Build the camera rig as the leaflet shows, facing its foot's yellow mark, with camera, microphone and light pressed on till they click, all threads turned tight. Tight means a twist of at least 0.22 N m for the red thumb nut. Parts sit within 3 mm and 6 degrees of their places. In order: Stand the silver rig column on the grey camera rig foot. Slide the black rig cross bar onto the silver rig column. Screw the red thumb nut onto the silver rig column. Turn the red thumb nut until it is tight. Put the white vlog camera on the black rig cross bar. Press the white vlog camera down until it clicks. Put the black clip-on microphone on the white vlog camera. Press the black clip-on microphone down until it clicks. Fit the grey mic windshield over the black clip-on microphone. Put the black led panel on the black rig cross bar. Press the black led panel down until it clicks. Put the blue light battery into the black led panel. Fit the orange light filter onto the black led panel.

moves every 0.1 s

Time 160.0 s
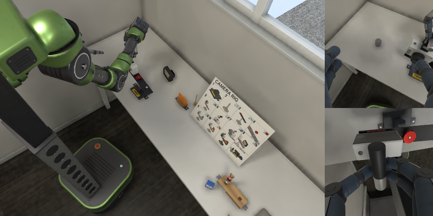C558 R450767508481596481555494417017t500483644i512516646m488517646e441720423 L398750504539564566586500449120t500570645i512432647m488432647e308721408

R502501494509500509500
R502502494509500509500
R501505495507500507500
R501507496
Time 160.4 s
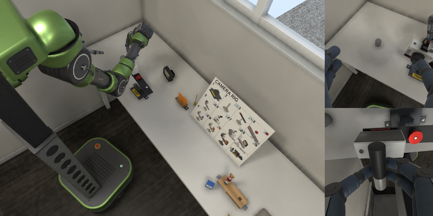C558 R451768507473596490555507417017t500483644i512516646m488517646e442722419 L398749504539564566586500449120t500570645i512432647m488432647e308721408

R500508497
R500507498
R499505499
R500503499
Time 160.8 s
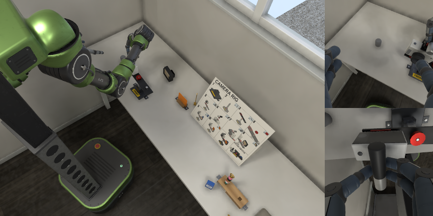C558 R451771506472595491555508417017t500483644i512516646m488517646e442723418 L398750504539564566586500449120t500570645i512432647m488432647e308721408

R501502497
hold
R500501498496500497500
R498501501492500495500
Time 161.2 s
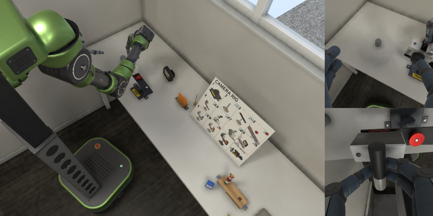C558 R451771506473596489555506417016t500483644i512516646m488517646e442723418 L398749504539564566586500449120t500570645i512432647m488432647e308721408

R497502504489500493500
R496503504489500493500
R497504503
R498504501496500497500
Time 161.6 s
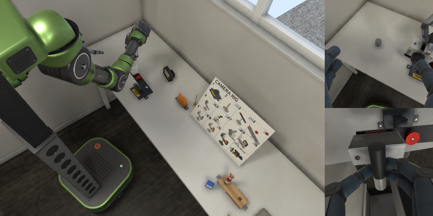C558 R450773507479595478555493417017t500483645i512516646m488517646e441720423 L398750504539564566586500449120t500570645i512432647m488432647e308721408

R499503499
hold
hold
hold
Rt500510496i500492497m500491497
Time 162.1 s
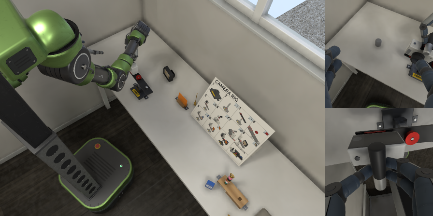C558 R450773507480595478555492417016t500483644i512516646m488517646e441720424 L398750504539564566586500449120t500570645i512432647m488432647e308721408

Rt500503499i500497499m500497499
Rt500499500i500501500m500501500
Rt500498500i500502500m500502500
Rt500497500i500503500m500503500
Rt500496500i500504500m500504500
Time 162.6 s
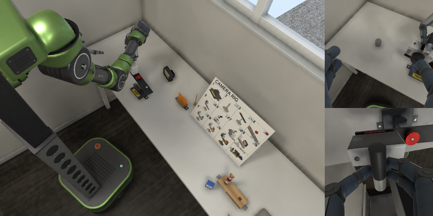C558 R450774507480595478555492417021t500481645i512518646m488519646e441720424 L398750504539564566586500449120t500570645i512432647m488432647e308721408

Rt500492500i500508500m500507500
Rt500493501i500507501m500507501
hold
hold
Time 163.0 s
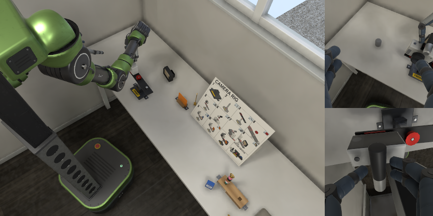C558 R450774507480595478555492417036t500473645i512526647m488526647e441720424 L398750504539564566586500449120t500570645i512432647m488432647e308721408

Rt500499500
Ri500501500
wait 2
R500490499501500501500
R500482498503501502500
R503476494507503504500
